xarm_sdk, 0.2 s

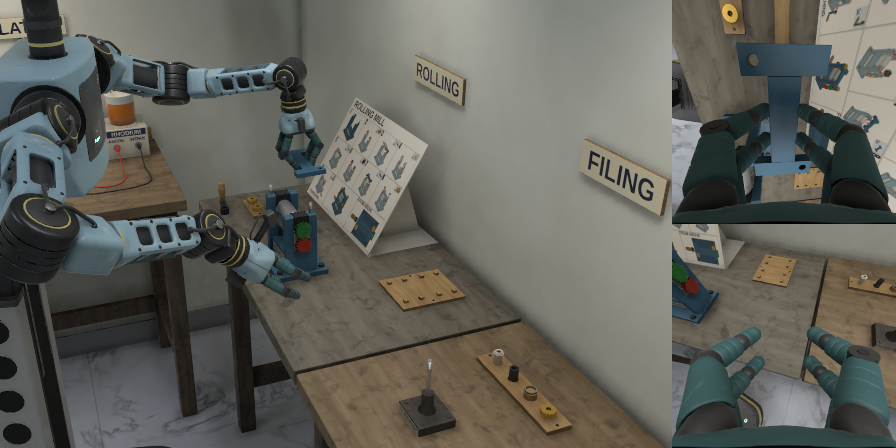R 461 -216 977, 66 38 -64, 50 -87 0, 47, tips 19 -31 131, 19 32 131, -19 31 131, -19 -31 131. L 536 338 991, 10 3 -99, 97 24 11, 24, tips 19 20 130, 19 -20 131, -19 -20 130, -19 19 131. Base. Camera 386 -1447 1681, 12 89 -44, 99 -13 0
right.set_servo_cartesian([461.3, -216.5, 977.1, 180.0, -50.0, 30.0])
right.set_gripper_position(357)
right.move_thumb(18.6, -31.4, 130.8)
right.move_index(18.6, 31.7, 130.8)
right.move_middle(-18.6, 30.6, 131.1)
right.move_ring(-18.6, -30.8, 130.9)
left.set_servo_cartesian([536.0, 337.9, 990.6, 174.0, 0.0, 104.0])
left.set_gripper_position(180)
left.move_thumb(18.6, 19.6, 129.7)
left.move_index(18.6, -20.2, 130.5)
left.move_middle(-18.6, -20.4, 130.4)
left.move_ring(-18.6, 19.3, 130.5)
base.move(0.0, 0.0, 0.0)

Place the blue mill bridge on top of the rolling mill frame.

right.set_servo_cartesian([461.1, -216.9, 977.0, 180.1, -50.1, 29.9])
right.set_gripper_position(356)
right.move_thumb(18.7, -31.9, 130.8)
right.move_middle(-18.6, 30.9, 131.1)
right.move_ring(-18.6, -31.0, 130.9)
left.set_servo_cartesian([546.2, 264.4, 1006.2, 174.0, 0.1, 103.9])
left.set_gripper_position(66)
left.move_thumb(18.6, -1.4, 120.7)
left.move_index(18.6, 12.8, 113.6)
left.move_middle(-18.6, 11.8, 113.5)
left.move_ring(-18.6, -12.2, 113.4)
